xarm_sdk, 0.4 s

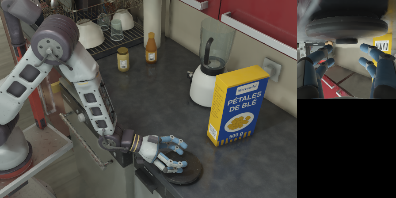R 795 368 976, 77 55 -33, -58 81 0, 60, tips 18 -38 147, 18 38 147, -18 38 147, -18 -38 147. Base. Camera 1215 -286 1877, -50 58 -64, 75 66 0
arm.set_servo_cartesian([795.5, 368.4, 976.0, 179.6, 70.8, -144.9])
arm.set_gripper_position(408)
arm.move_thumb(18.4, -38.3, 146.9)
arm.move_index(18.4, 38.2, 146.9)
arm.move_middle(-18.4, 38.2, 146.9)
arm.move_ring(-18.4, -38.2, 146.9)
base.move(0.0, 0.0, 0.0)

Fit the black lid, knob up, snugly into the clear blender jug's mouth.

arm.set_servo_cartesian([796.8, 369.6, 961.7, 179.6, 70.8, -144.9])
arm.set_gripper_position(219)
arm.move_thumb(18.4, -27.3, 145.5)
arm.move_index(18.4, 24.8, 145.0)
arm.move_middle(-18.4, 25.0, 145.0)
arm.move_ring(-18.4, -25.0, 145.0)
base.move(0.2, 0.0, 0.0)
